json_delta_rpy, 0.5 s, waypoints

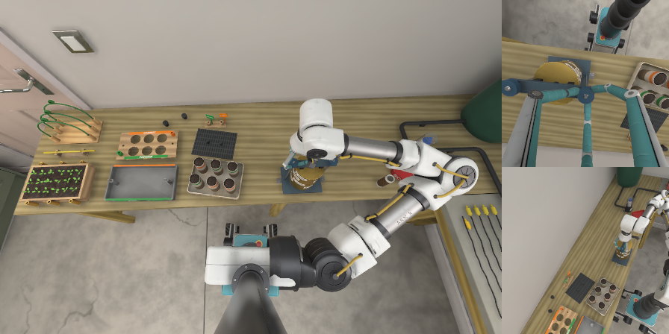R 379 -161 230, 0 0 -100, 34 94 0, 26, tips 0 -19 198, 20 8 199, -12 13 198. Base. Camera 74 -7 962, 36 1 -93, 2 -100 0

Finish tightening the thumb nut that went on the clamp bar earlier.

{"arm": {"position": {"x": -1.5, "y": 0.4, "z": 0.3}, "rotation": {"roll": 0.0, "pitch": -0.1, "yaw": -62.6}, "grip": 0.28, "thumb": {"thumb_x": 0.0, "thumb_y": 38.6, "thumb_z": -17.7}, "index": {"index_x": -52.7, "index_y": -20.8, "index_z": -28.0}, "middle": {"middle_x": 37.1, "middle_y": -37.9, "middle_z": -26.0}}}
